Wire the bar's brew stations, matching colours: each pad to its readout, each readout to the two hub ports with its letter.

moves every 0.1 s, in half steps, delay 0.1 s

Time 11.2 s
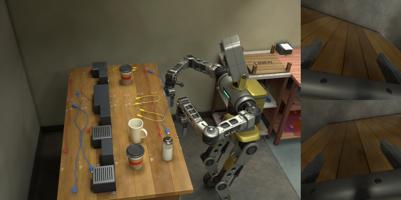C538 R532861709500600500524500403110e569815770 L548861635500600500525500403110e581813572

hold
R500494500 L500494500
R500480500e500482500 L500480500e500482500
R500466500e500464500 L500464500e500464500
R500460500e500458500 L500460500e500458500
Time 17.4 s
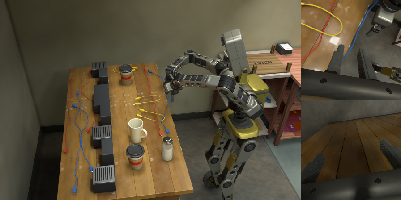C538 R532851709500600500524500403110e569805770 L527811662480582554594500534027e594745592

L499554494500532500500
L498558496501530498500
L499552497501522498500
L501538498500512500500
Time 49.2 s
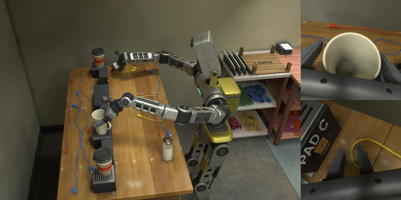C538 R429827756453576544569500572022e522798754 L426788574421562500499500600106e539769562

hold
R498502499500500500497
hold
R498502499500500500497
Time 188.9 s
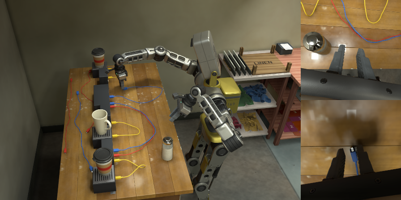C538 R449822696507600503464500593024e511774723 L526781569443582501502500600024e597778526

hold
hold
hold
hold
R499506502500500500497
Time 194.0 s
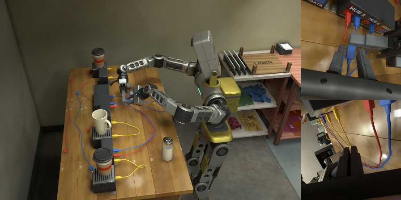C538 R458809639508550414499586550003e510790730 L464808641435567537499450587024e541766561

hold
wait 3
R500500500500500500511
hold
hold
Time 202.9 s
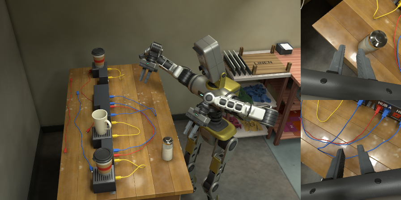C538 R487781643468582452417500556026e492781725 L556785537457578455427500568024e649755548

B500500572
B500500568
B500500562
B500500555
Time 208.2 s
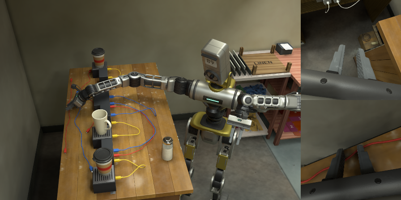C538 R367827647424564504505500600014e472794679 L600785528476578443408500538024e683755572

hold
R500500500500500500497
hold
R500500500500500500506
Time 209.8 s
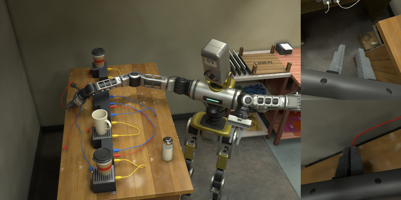C538 R367822646424564503505501600003e472793678 L600785528476578443408500538024e683755572

R500414496477506502500
R502398497466508504500
R502386497456510505500
R500380496446510506500
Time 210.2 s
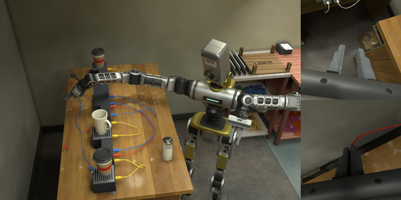C538 R367802646422563494510522597003e472788678 L600785528476578443408500538024e683755572

R500378496441512510500
R502378497440514512500
R503378495439514513500
R505380496439514513500e507474504
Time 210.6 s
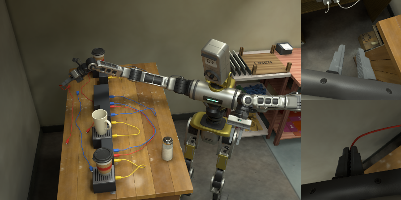C538 R368772645416547474515567572003e473783677 L600785528476578443408500538024e683755572

R505380496440512516500
R508378495441512517500
R508378495441512517500
R515380495446512518500
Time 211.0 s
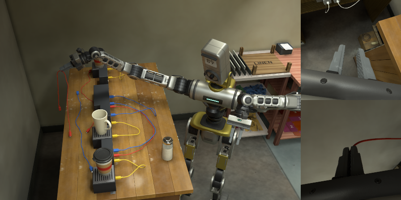C538 R369748644410526466512591539003e474777676 L600784528476578443408500538024e683755572

R523384498453512517500
R534386498463510514500
R544390498472506510500
R558396495483504508500
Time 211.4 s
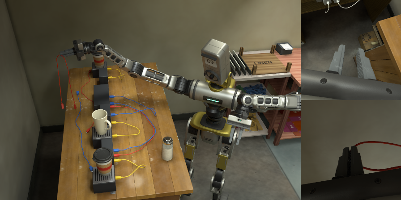C538 R377720643405503468502600504003e476771674 L600785528476578443408500538024e683755572

R569406492
R576422485497498501500e515464498
R580438471500496500500e513474501
R582458457500494500500
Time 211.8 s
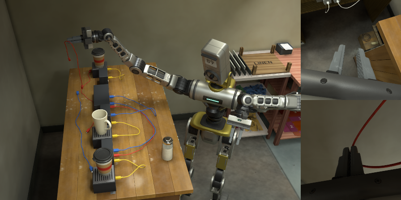C538 R393702640405500467500600500003e479763673 L600785528476578443408500538024e683755572

R586474444500488500500
R589488436500482500500
R592496431500476500500
R594500427500468500500
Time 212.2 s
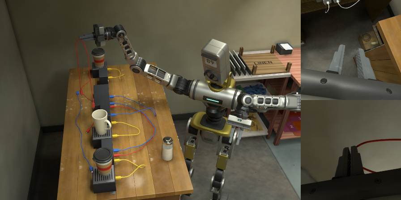C538 R413698626410500456500600500003e479765673 L600785528476578443408500538024e683755572

R596502424501462498500
R596502424501454498500e500502504
R597502422500448500500
R594504427500442500500
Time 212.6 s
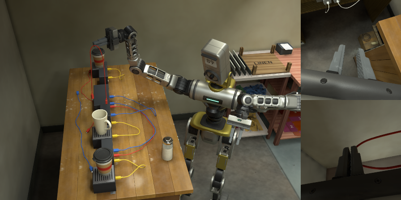C538 R432698612426501433500600500003e478766673 L600785528476578443408500538024e683755572

R590510427500438500500
R582524431500440500500
R576538437500442500500
R567552448498444499500
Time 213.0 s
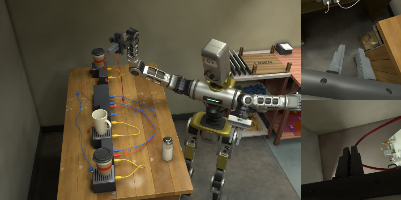C538 R451702596462501408500600501003e476770672 L600785528476578443408500538024e683755572

R557562456498450499500
R543564466500460500500
R531558474500468500500
R521542482500478500500
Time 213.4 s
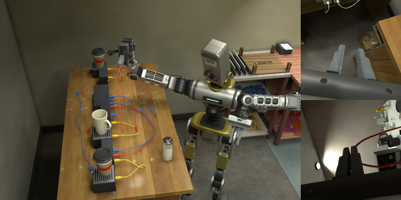C538 R463715587495500400500600500003e473780675 L600785528476578443408500538024e683755572

R513526491500488500500
R507512497500494500500
hold
hold
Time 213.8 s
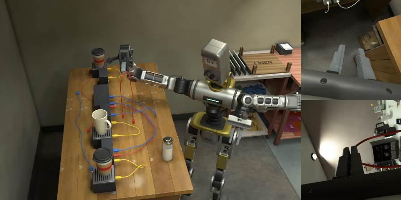C538 R465720585503500400500600500003e473782676 L600785528476578443408500538024e683755572

hold
B500500496
B500500488
B500500478
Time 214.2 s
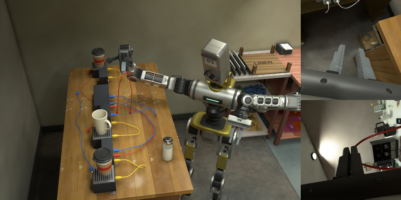C538 R465720587502500400500600500003e474782678 L599785528476578443408500539024e682755571

L497500501 B500500469
B500500460
R499500502 B500500451
B500500443
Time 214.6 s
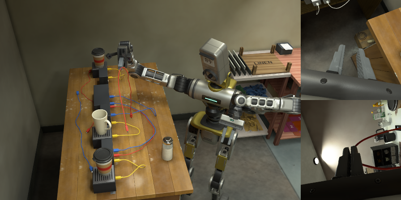C538 R458720601492500400500600500003e477782693 L585785529470578446413500549024e671755562

R498500503 B500500437
L499500502 B500500432
B500500427
B500500424
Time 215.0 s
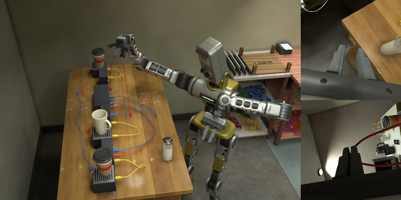C538 R450720631472500404500600500003e488782718 L560785535460578453424500565024e650755549

B500500422
R502500501 L500498500 B500500421
B500500421
B500500423
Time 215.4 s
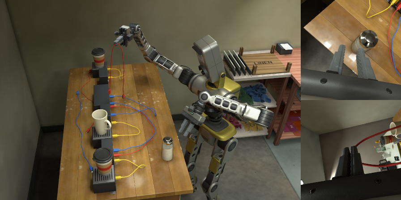C538 R449720669450500413500600500003e506782744 L533785548450578464442500581024e623754541

L500500500 B500500425
B500500429
B500500435
B500500441
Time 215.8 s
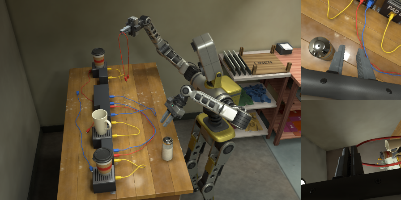C538 R456720703432500427500600500003e528782763 L510784567443578476462500592024e597754539

R499500497 L501500498 B500500448
B500500456
B500500465
L501500498 B500500474
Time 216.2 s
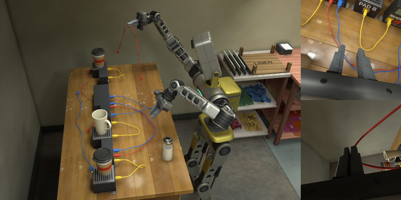C538 R465720724421500438500600500003e543782772 L498784582440578485476500597024e581755541

R499500497 B500500483
R498498496 L502500497
hold
hold
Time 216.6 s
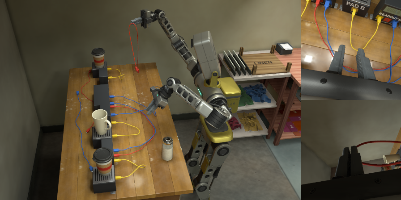C538 R467720730419500441500600500003e546782773 L495784586439578488480500598024e578755541

hold
hold
R500508493
R501518484
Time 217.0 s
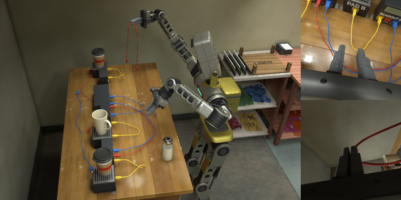C538 R467720729419500441500600500003e547782774 L495784586439578488480500598024e578755541

R501532469500502500500
R501546458
R502562442500502500500
R501574432500504500500
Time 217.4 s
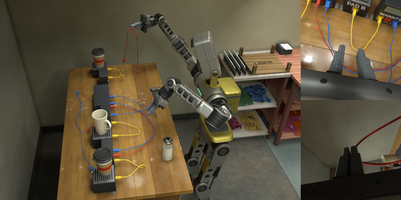C538 R467731720418500443500600500003e550787776 L495784586439578488480500598024e578755541

R500580426
R499582423500502500500
R497582420
R494582420
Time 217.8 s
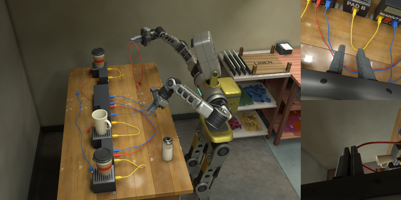C538 R467746705417500445500600500003e552790777 L495784586439578488480500598024e578755541

R492582419
R492582419
R492580419506500499500
R491578421513498499500e447502471
